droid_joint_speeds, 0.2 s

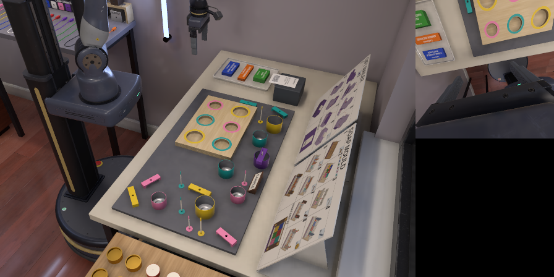R joints -34 21 90 0 69 34, 399 226 266, 0 0 -100, 0 -100 0, 110. Torso joints 510. Base. Camera 836 -1031 971, -23 71 -67, 95 31 0

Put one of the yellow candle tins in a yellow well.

[0.00, 0.00, 0.00, 0.00, 0.00, 0.00, 0.00, 0.000, 0.014, -0.037, -0.30]
